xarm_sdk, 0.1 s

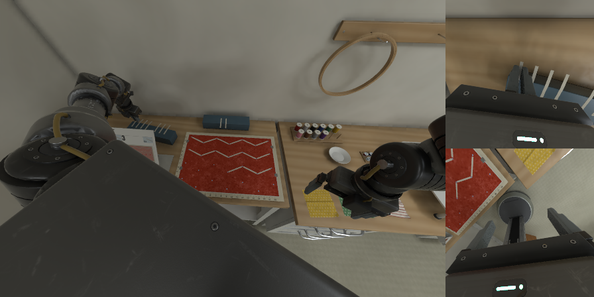R 355 -155 1108, 0 0 -100, 0 -100 0, 110. L 389 837 862, 10 18 -98, 29 -95 -15, 6. Base. Head 32 56. Camera 111 38 1520, 47 30 -83, 53 -85 0
right.set_servo_cartesian([354.5, -154.5, 1107.9, -179.9, 0.0, 0.0])
right.set_gripper_position(850)
left.set_servo_cartesian([389.5, 837.0, 861.8, -171.4, -8.6, 15.5])
left.set_gripper_position(48)
base.move(0.0, 0.0, 0.0)
head.move(32.0, 56.0)

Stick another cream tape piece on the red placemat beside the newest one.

right.set_servo_cartesian([354.4, -154.5, 1108.0, -179.9, -0.1, 0.0])
left.set_servo_cartesian([391.5, 830.2, 879.3, -172.0, -7.5, 14.4])
left.set_gripper_position(56)
